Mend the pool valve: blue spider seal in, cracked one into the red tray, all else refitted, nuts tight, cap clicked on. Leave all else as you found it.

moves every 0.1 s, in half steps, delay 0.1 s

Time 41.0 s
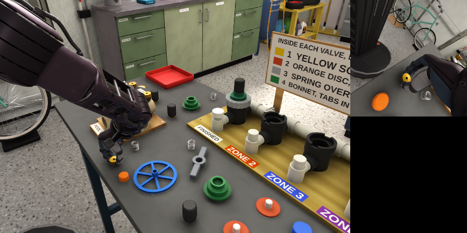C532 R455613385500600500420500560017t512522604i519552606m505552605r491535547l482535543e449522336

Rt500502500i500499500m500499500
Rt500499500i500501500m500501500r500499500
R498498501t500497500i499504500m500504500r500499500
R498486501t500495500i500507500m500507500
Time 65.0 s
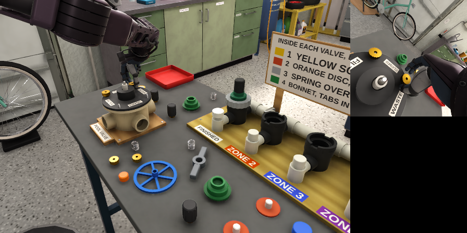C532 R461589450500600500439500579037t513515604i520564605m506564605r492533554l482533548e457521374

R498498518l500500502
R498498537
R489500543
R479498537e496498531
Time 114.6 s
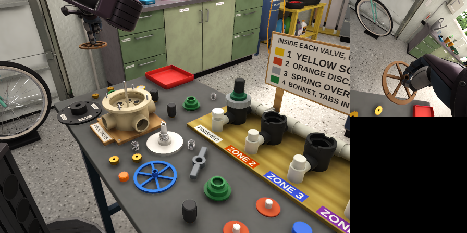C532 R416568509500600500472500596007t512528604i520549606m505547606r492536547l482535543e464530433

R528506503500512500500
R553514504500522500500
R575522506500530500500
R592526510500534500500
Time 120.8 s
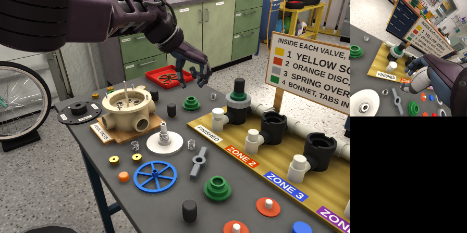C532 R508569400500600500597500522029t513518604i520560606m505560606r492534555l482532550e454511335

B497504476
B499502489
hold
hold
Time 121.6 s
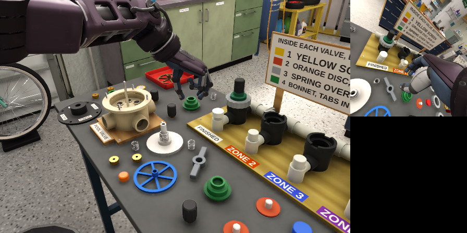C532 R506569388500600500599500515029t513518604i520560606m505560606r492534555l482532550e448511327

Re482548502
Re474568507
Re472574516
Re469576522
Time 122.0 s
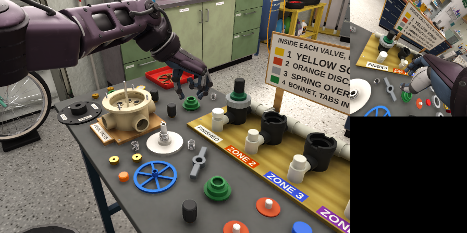C532 R506569388500600500599500515029t513518604i520560606m505560606r492534555l482532550e445520328

Re469574530
Re476558530
hold
hold
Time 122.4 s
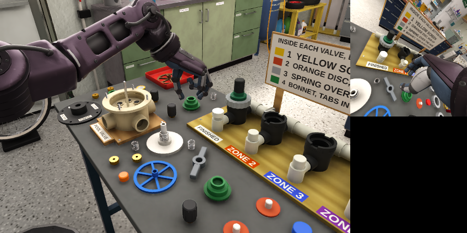C532 R506569388499600500599500515029t513518604i520560606m505560606r492534555l482532550e439534333

R497500499
R492508495500492500500
R485518491500484500500e488490474
R476528485500474500500e479488461
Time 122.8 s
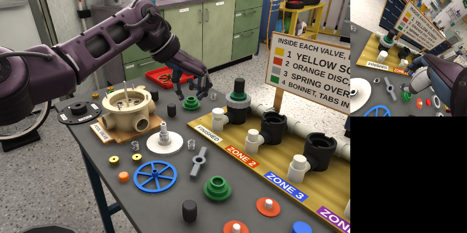C532 R506569387500600500599500517029t513518604i520560606m505560606r492534555l482532550e438535333

R468536480500466500500
R466540477500462500500
R466542477500462500500
R466544477500462500500
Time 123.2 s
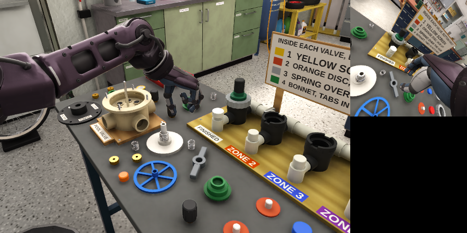C532 R500576383500600500593500538029t513518604i520560606m505560606r492534555l482532550e433533325

R467542478500462500500
R467544478500462500500
R469542477500462500500
R469544477500462500500
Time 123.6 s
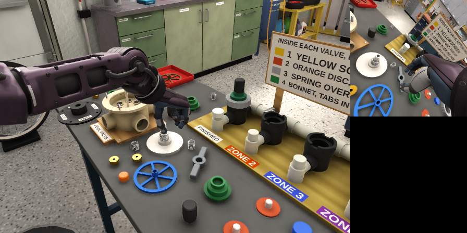C532 R494586378500600500579500561029t513518604i520560606m505560606r492534555l482532550e428530318

R467546478500462500500
R468546480500462500500
R470546479500462500500
R474546481500462500500
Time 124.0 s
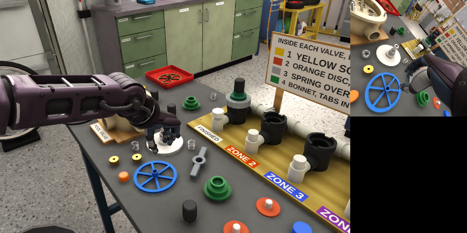C532 R487595374500600500559500580029t513518604i520560606m505560606r492534555l482532550e428525315

R476548485500464500500
R482542490500470500500
R490532495500478500500
R496516500
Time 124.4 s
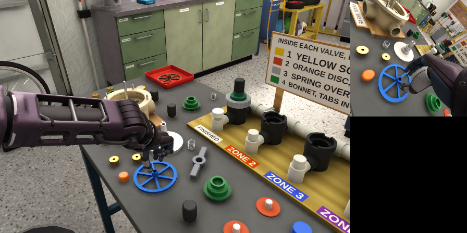C532 R483605370500600500538500592029t513518604i520560606m505560606r492534555l482533550e427529317

hold
hold
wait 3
R499500503
hold
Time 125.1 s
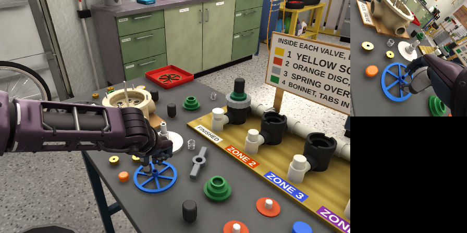C532 R483607370500600500534500594029t513518604i520560606m505560606r492534555l482533550e427531318

hold
R499498503
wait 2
R499510506
R499520510
R498526508
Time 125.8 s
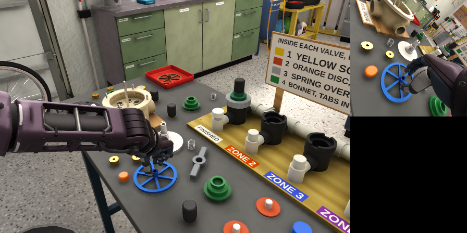C532 R483608370500600500534500594029t513518604i520560606m505560606r492534555l482533550e427532319

R499524506t500505500i500493500m500494500
R498516501t500511500i500489500
Ri500494500m500494500
R498500501499498498500t500504500i500494499m500494499
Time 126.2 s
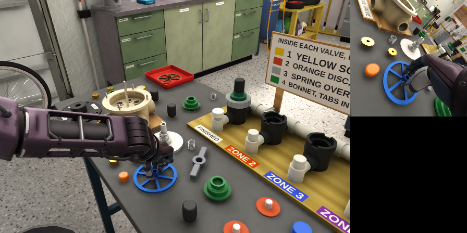C532 R483612371500600500534500594016t513525604i520553606m505555606r492534555l482533550e426536322

Rt500503500
Rt501506498i499494498m500496498r500500499
Rt501513495i499493498m500496497r500500497l500500498
Rt502514495m500495498l501500498
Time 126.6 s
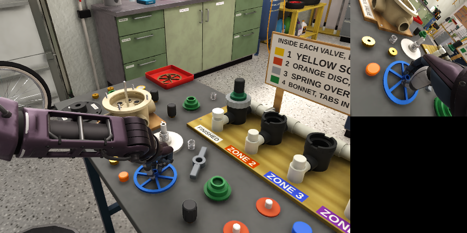C532 R483612371500600500533500594009t513528604i520550605m505551605r492534555l482532550e426536322

Rt502515495i499493498m500494498
Ri498492497m500493497r500500498l501501498
R499490503t501515495i498491497m500492497r500500498l500500498
R499476503t501515494r500500498
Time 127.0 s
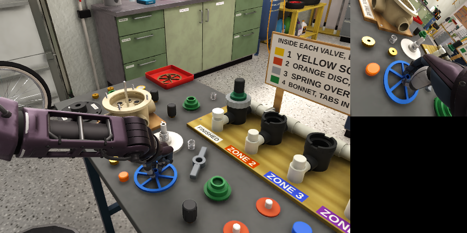C532 R483612371500600500533500594008t513530604i520549605m505551605r492534552l483533547e426536322

R497454509500498500500r500500498l500500498
R490432521500494500500r500500498e518448472
R483420540500490500500r500500498l500501498
R474416562498486501500
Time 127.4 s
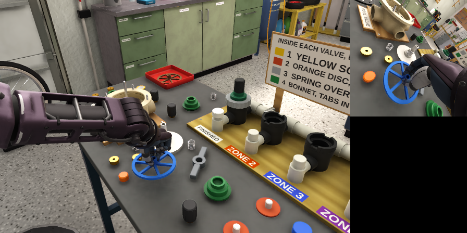C532 R482602374501600500531500595007t513530604i520549605m506551605r492534550l482533545e428529318

R467420581498486501500t502516494i498491497m499491496r499501498
R463428590501484502500
R463434593501484502500
R464438595501484502500
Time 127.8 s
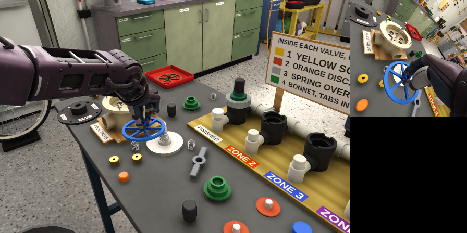C532 R475586390500600500520500598007t513530604i520549605m505550605r491535548l482534544e435518317

R463442598500486500500t502514495i499492497m500493497r500501499l500501499
R461446599500486500500t502513495
R459450603501484502500
R457458604501484502500t501512496i498493498r500501500
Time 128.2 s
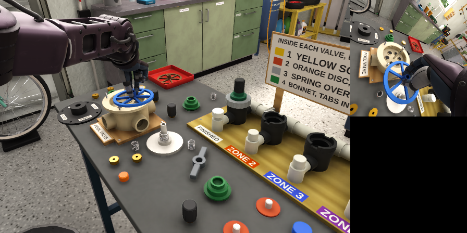C532 R468574409500600499510501600007t513530604i521548605m505550605r491535547l482535543e443517325

R459468603502486499500i498494498
R462484596502486499500
R471502573502488499500t501512496m499494497
R483518544
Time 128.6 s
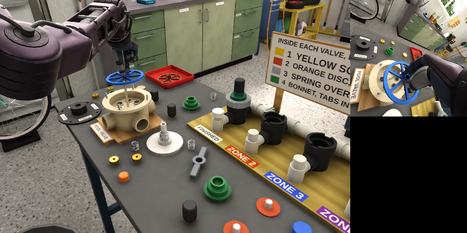C532 R460570429500600499499501600008t513529604i520548605m506550605r492536547l482535543e447529340

R490520518501496502500t501511496
R495512503t501512496m500495498
hold
Rt502514495i498493497m500494497
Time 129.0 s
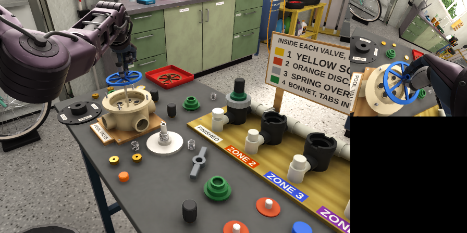C532 R458573433499600499497501600007t513529604i520548605m505550605r492536547l482535543e446533346

hold
R498500501
R500506500505506504500t501515494i499492497m500493497
R499516498507508507500t502517494i499491497m500492497
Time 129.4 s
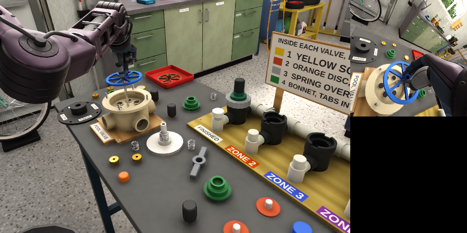C532 R458573433499600500497500600007t513529604i520549605m505550604r492536547l482535543e446533346

R496526498506506506500t502518493
R497534499
R498542501t501516494
R499552503t501514495i498492497m500493497
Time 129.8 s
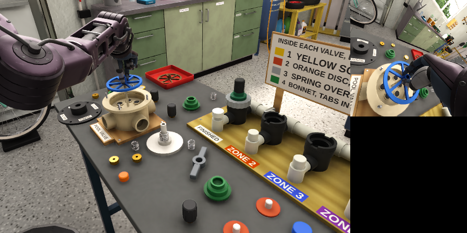C532 R458577433496600504501496600007t513530604i521548605m505550605r492536547l482535543e444535344

R499558503t501513495i498493497
R498556501t501512496m500494498
R498552501i498494498
R498548501t501514495
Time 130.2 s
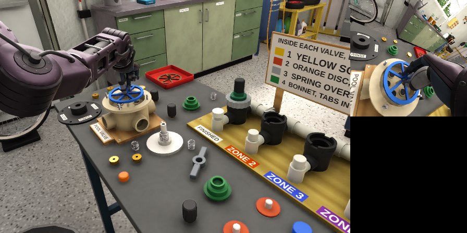C532 R458587433496600504501496600007t513529604i520548605m505550605r492536547l482535543e442538345

R498540501i498493497m500493497
R498530501
R498520501m500494497
Rt501515494m500493497
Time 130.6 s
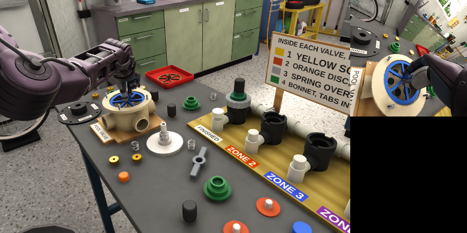C532 R458593433496600504501496600007t513529604i520548605m505550605r492536547l482535543e440541346

Rt501517494i498491497
Rt501518493m499492497
Rt501519492i498490496m499491496
R498510501
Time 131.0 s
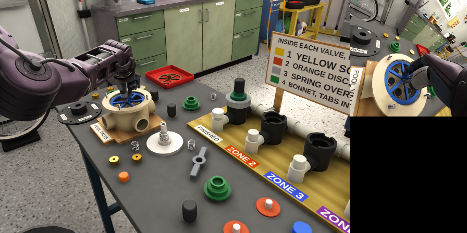C532 R458593433496600504501496600007t513529604i520548605m505550605r492536547l482535543e440541346

R500516500498502501500t502518493i499491496m500492496
R500522500
R498526501
R498526501
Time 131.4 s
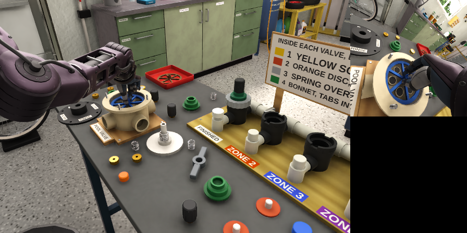C532 R458595433496600504502496600007t513529604i521547604m505550604r492536547l482535543e439541347

R498526501
R498526501
R498526501
hold
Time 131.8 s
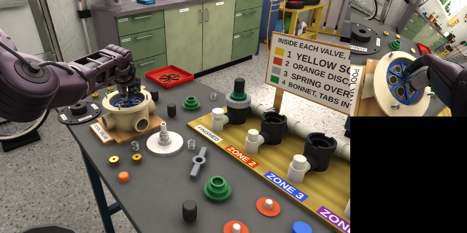C532 R458596433496600504502496600007t513530603i521547605m505550604r492536547l482535543e439542348

hold
R498514501t501510497i498496498m500495498
R498502501t499500500i500499500m500499500
R498500501t500498500i500502500m500502500
R498498501t500496500i501504500m500504500
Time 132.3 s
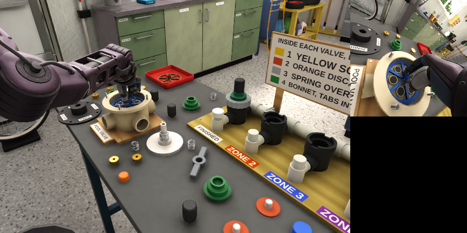C532 R458596433496600503502497600008t513529604i521548605m505551605r492536547l482535543e439542347

R497488499t500492500i501510500m500509500r500500501l500500501
R498472501t500491500i499510500m500509500r500499504l501498502
R498448501t500494500m500505500r500499503l500498504
R498428501499500498500r500498505l500499503
